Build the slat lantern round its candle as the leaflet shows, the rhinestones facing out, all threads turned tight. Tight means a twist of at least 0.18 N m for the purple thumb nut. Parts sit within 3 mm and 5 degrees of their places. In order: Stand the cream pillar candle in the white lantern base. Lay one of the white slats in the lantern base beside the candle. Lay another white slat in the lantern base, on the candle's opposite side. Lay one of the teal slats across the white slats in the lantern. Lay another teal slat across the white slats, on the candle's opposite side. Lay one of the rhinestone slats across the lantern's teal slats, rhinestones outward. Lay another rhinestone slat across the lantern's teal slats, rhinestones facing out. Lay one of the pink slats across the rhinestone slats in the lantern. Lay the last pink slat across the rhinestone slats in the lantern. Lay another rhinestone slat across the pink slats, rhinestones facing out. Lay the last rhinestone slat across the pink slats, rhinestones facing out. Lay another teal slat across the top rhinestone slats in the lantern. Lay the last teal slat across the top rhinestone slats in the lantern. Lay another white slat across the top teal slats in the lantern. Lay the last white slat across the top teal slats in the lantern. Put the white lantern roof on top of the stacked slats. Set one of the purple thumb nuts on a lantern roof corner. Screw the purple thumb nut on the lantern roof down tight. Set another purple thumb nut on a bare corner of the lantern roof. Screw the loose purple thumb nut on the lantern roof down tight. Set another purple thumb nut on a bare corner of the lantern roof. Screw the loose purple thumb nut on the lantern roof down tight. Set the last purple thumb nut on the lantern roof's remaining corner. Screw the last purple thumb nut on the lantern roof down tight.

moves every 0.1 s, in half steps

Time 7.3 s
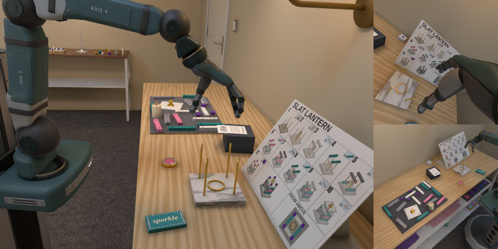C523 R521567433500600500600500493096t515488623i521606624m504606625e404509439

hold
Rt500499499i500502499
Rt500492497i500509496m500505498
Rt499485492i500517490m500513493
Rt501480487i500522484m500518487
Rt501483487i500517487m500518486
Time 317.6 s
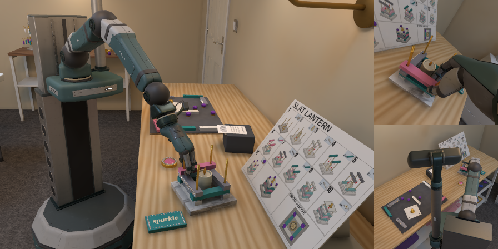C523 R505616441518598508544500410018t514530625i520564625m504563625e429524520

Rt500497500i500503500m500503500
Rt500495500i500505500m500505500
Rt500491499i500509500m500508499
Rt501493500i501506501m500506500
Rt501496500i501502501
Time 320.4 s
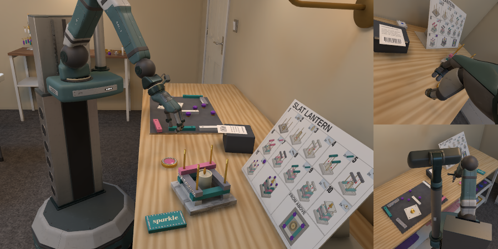C523 R493610503515598512564499423035t515522625i521572625m504572625e418492550

hold
hold
hold
B499500497
B494500489
B488500476
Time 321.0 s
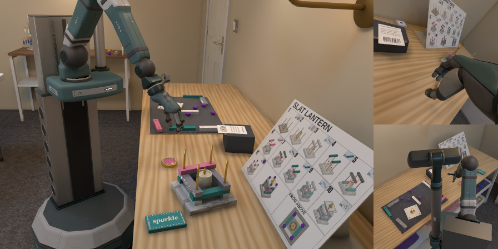C523 R492610502515598512563500423035t515522625i521572625m504572625e417492550

R497498500 B482501463
B477501452
B472501444
R498498501 B468502436
B465502429
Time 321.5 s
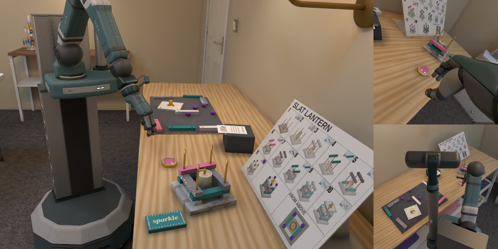C523 R466610492517598509548500412035t515522625i521572625m504572625e401492552

R497500500 B462502426
B461503424
B462503423
R499500498 B464503427
B466502432
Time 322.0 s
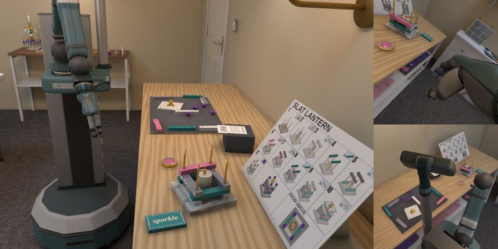C523 R423610486519598504521500402035t515522625i521572625m504572625e378492562

B469502438
R500500500 B473502446
B477501455
R502500499 B483501467
R503500500 B489501479
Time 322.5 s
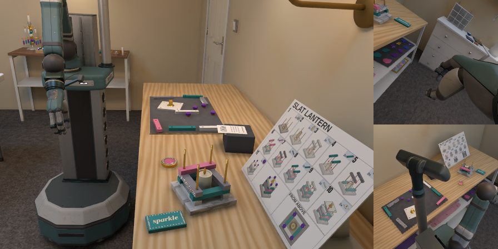C523 R395610489519598500502500400035t515522625i521572625m504572625e365492572

B496501490
R502502499 B503500498
B510500500
B517500499
B524500499
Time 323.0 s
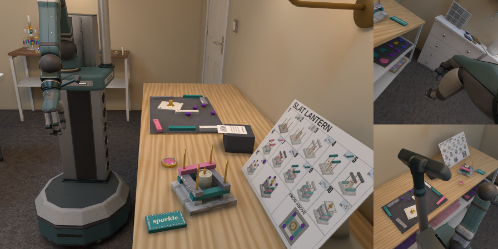C523 R393610486519598500501500400035t515522625i521572625m504572625e365492569

B531500498
B537500498
B543500498
B549500499
B554500499
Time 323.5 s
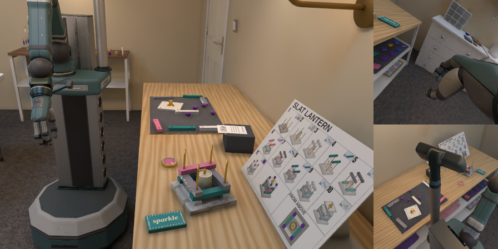C523 R393610465519598500501500400035t515522625i521572625m504572625e365492548

B559500499
B563500500
B566500500
B569500500
B571500500
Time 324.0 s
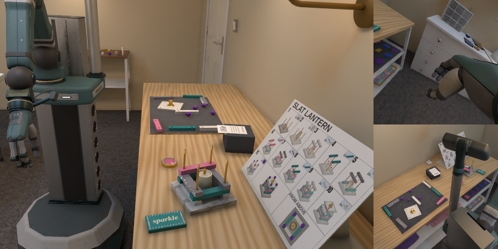C523 R394610430519598500501500400035t515522625i521572625m504572625e365492514

B572500501
B572500501
B572500500
B571500500
B569500500
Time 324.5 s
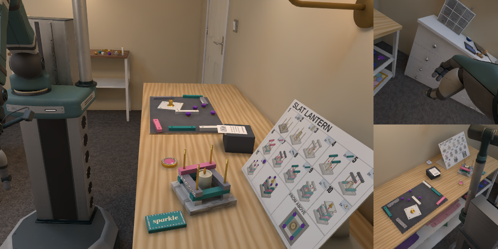C523 R394610391519598500501500400035t515522625i521572625m504572625e366492475

B567500500
B564500500
B560500501
B555500501
R500498503500500500500 B549500500
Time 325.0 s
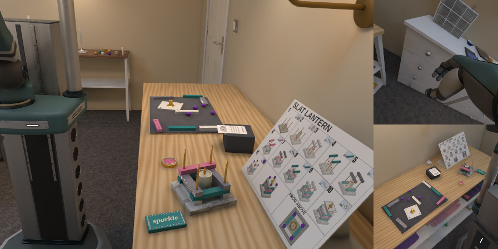C523 R395610357519598500501500400035t515522625i521572625m504572625e366492441

B544500500
B539500500
R500500500 B533500500
B525500500
B518500500
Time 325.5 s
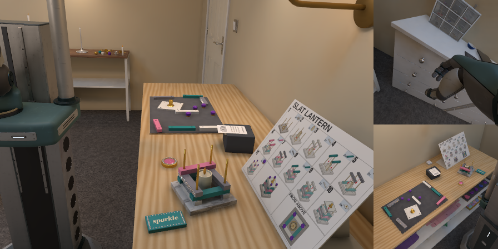C523 R395610337519598500501500400035t515522625i521572625m504572625e366492421

B511500500
B504500502
B500500509
B499500521
B500500534
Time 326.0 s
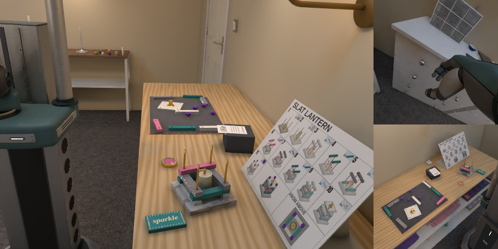C523 R399610336520598500503500400035t515522625i521572625m504572625e368492419

R502500499 B500500546
R503500500 B500500556
B500500564
B500500570
R500500500 B500500574
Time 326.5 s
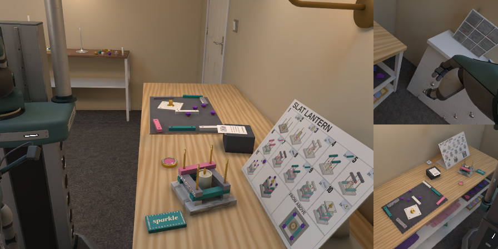C523 R429610349519598505525500403035t515522625i521572625m504572625e381492423

B500500576
B500500576
B500500573
B500500567
B500500559
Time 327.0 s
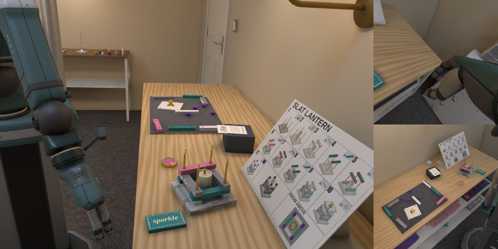C523 R462610374517598510550500414035t515522625i521572625m504572625e395492433

B500500550
B500500539
R499500498 B500500527
B500500513
R499500498
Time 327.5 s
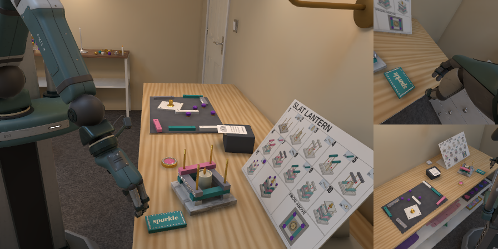C523 R475610389516598512561500421035t515522625i521572625m504572625e401492439

hold
hold
hold
R500470500
R503438505
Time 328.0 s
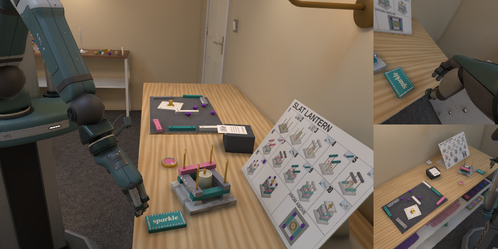C523 R475608389516598512561500421035t515522625i521572625m504572625e400491439

R518426532500492500500
R538436564500484500500
R556462593500478500500
R564486614502474499500
R561498626502472499500
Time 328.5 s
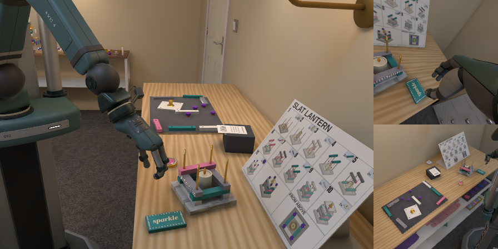C523 R485595407514598514572500431035t515522625i521572625m504572625e396486450

R556500630502472499500
R547500636502472499500
R543502639502472499500
R535502642502472499500
R528500642502472499500
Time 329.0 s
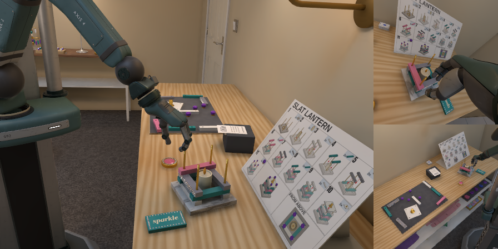C523 R497595442510598518588500452035t515522625i521572625m504572625e400486459

R519500644502472499500
R510500645502472499500
R503502645502472499500
R496500646502472499500
R486500645503472500500
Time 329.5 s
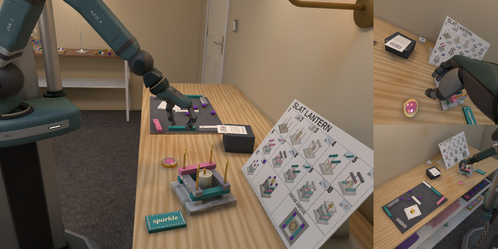C523 R499595479506598520597499477035t515522625i521572625m504572625e401486469

R478500646503472500500
R472502643502472499500
R465502640503472498500
R454500639503472500500
R448500638503472500500
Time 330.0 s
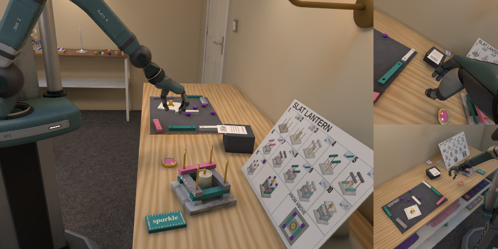C523 R490595515500598522600499503035t515522625i521572625m504572625e399486479

R442502632503472500500
R437512626503474500500
R445544603503478500500
R461576572503484500500
R477592541
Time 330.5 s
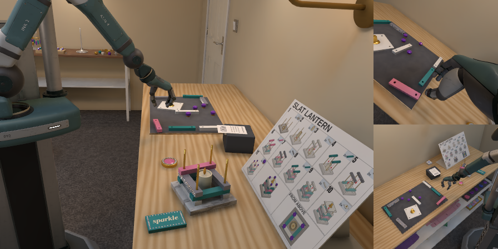C523 R477603543495597522597499524035t515522625i521572625m504572625e400489490

R489588515
R495574503
R498558501
R500532500
R499510498
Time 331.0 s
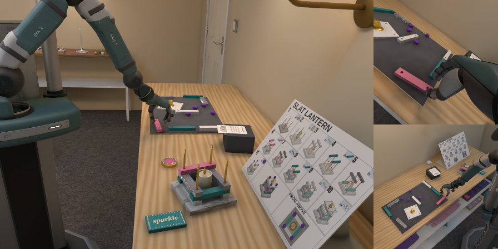C523 R476621545495597523597499525035t515522625i521572625m504572625e410497497

hold
hold
R500522500499498498500
R500542500
R501544502
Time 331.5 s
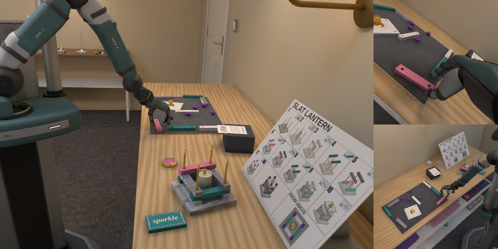C523 R476626545495597523597499526035t515522625i521572625m504572625e413500498

R500534500
R500518500
hold
hold
hold
Rt500506500i500496500m500495500
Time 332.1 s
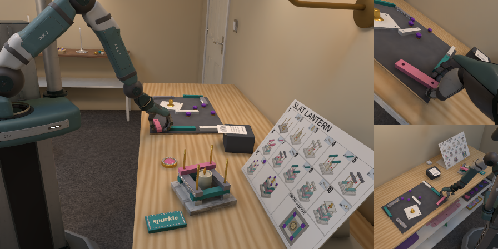C523 R476630545495597523597499525034t515522625i521572625m504572625e415503500

hold
Ri500496500m500495500
Rt500505500i500496500m500495500
Rt500505500i500496500m500495500
Ri500496500m500495500
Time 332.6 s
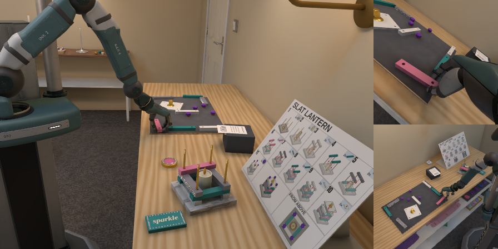C523 R476630545495597523597499525020t515530625i521565625m504564626e415503500

Rt500499500i500496501m501500500
Rt500502499i500501500m501499499
Rt500510498i500497499m500497499
Rt501517495i500493497m500495498
Rt502520494i499489497m500493498
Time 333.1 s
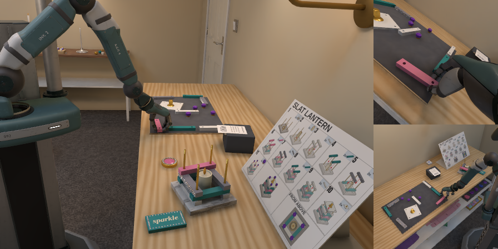C523 R476630545495597523597499525017t515532624i521564625m504564625e415503500

Ri499489496m500492497
hold
Ri500489496
Rt501518494
hold
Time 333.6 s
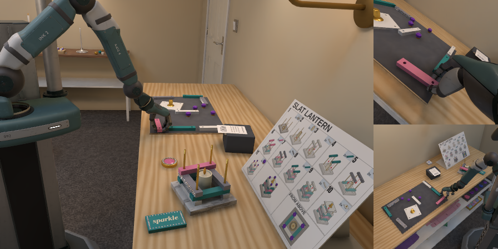C523 R476630545495597523597499525016t516532624i521564625m504563625e415503500

hold
R502474503
R510446507
R528430519
R548426532
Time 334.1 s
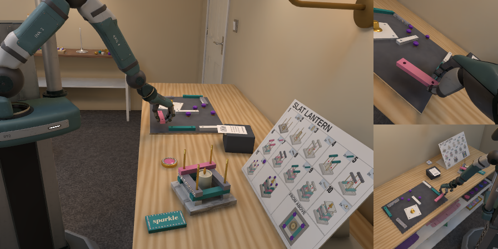C523 R480619548495597523597499526016t516532624i521564625m504563625e411499498

R560428543
R563432544
R558438540500500500500
R548448532
R527470520
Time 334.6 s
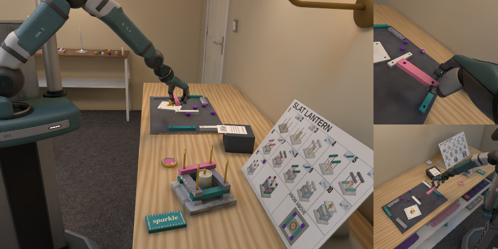C523 R495603558495597523597499526016t516532624i521564625m504563625e411499498

hold
hold
R499500498
hold
B499500494
B497500484
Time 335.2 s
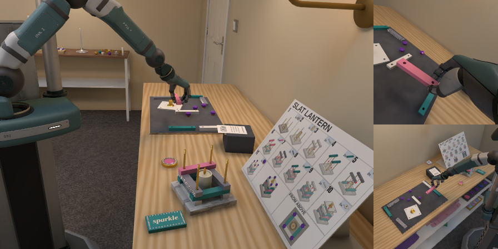C523 R495602558495597523597499525016t516532624i521564625m504563625e411499498

B495500470
R500500497 B494500458
B492500448
B491501440
B489501433
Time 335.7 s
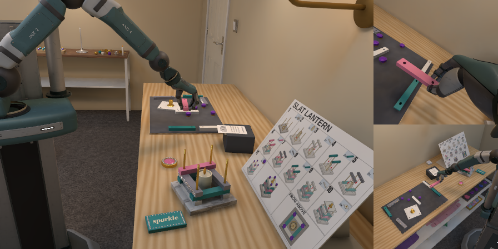C523 R504602536499597523600499509016t516532624i521564625m504563625e412499491

B488501428
R500498497 B488501425
B488501423
B488501423
B488501425
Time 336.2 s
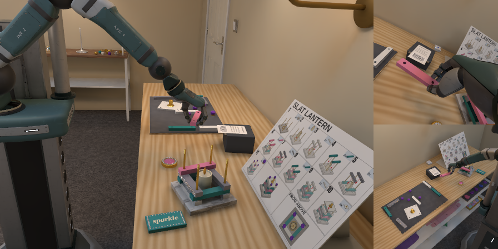C523 R511602497505597523598499481016t516532624i521564625m504563625e409499480

B489501430
R500500500 B490501437
B492501445
B493501455
R500500503 B494500465
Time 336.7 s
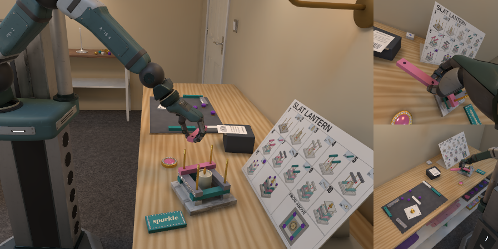C523 R508602465510597521591499459016t516532624i521564625m504563625e405499472

B496500477
B498500488
R500500500 B497500497
B490500500
B480500501
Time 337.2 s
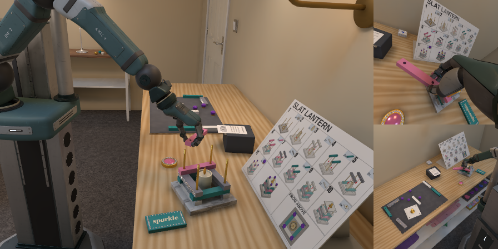C523 R507602461511597521589499455016t516532624i521564625m504563625e404499473

B470500501
B461500501
B453500501
B446500501
B441500500
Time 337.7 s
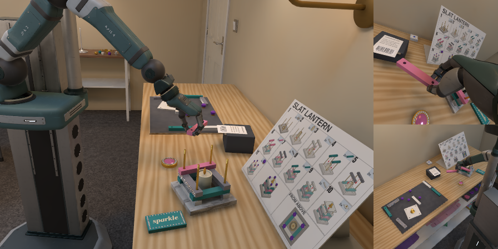C523 R508602484511597521589499455016t516532624i521564625m504563625e406499495

B436500500
B433500500
B432500500
B431500500
B432500500
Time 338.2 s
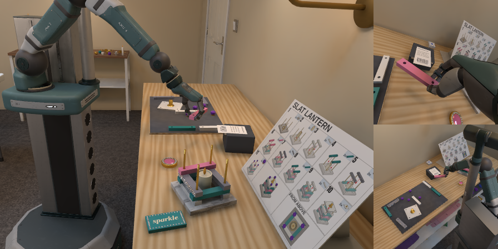C523 R511602520511597520589499455016t516532624i521564625m504563625e408499531

B435500499
B439500499
B444500500
B451500500
B458500500
